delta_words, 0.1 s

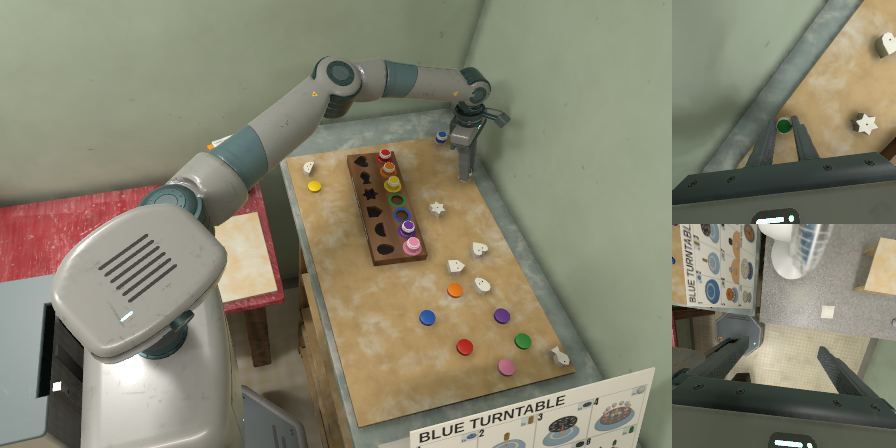R 218 548 -144, 0 100 0, 24 0 -97, 128. L 412 988 909, 21 97 -12, -50 0 -87, 29. Base. Camera 1888, 5 81 59, 100 -6 0

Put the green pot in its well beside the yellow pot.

R right 0 L away 1 close 4 B500500500
